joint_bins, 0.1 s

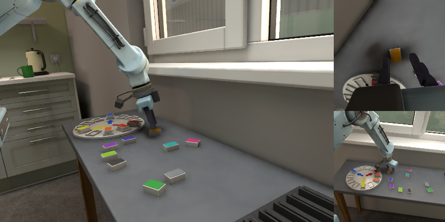R joints 26 54 -2 90 -5 26 -5, 607 -284 41, 21 -12 -97, -50 -87 0, 41. Torso joints 515. Camera 299 -921 245, 48 85 -24, 86 -51 -7

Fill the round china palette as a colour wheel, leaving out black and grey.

128 130 128 128 128 126 128 114 128
